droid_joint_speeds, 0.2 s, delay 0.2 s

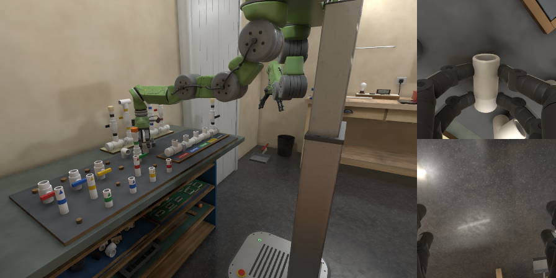R joints 63 -24 90 52 107 163 53, 261 -543 164, 0 0 -100, 99 -16 0, 126, tips 18 -74 147, 18 74 147, -18 74 147, -18 -74 147. L joints 1 39 37 13 34 -108 -11, 663 203 59, 0 0 -100, -71 71 0, 20, tips 18 17 145, 18 -19 146, -18 -19 146, -18 18 145. Torso joints 706. Base. Camera -163 874 417, 52 -79 -31, -84 -54 -2

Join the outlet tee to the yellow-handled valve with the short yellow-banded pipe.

[0.00, 0.00, 0.00, 0.00, 0.00, 0.00, 0.00, 0.00, 0.000, 0.000, 0.000, 0.000, 0.000, 0.000, 0.000, 0.000, 0.000, 0.000, 0.000, 0.000, 0.01, -0.01, 0.58, -0.21, 0.28, -0.52, 0.27, 0.96, 0.000, 0.000, 0.000, 0.000, 0.000, 0.000, 0.000, 0.000, 0.000, 0.000, 0.000, 0.000, 0.000, 0.000, 0.000, 0.00]
